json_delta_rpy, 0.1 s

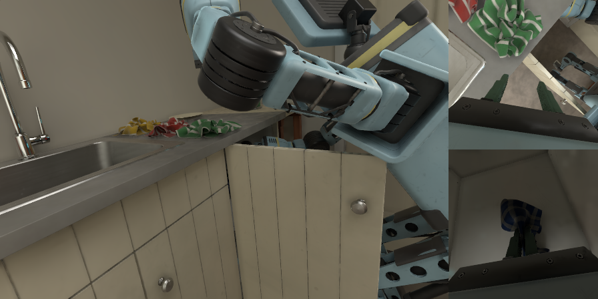R 739 -61 610, 67 1 -75, 0 -100 -1, 8. L 449 289 1046, 14 -23 -96, -88 -47 -1, 61. Base. Camera 74 823 1064, 57 -78 -26, -82 -56 -12

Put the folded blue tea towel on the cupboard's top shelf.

{"right": {"grip": 0.05}, "base": {"forward": 2.3, "left": 0.4, "turn_left": 0.0}}
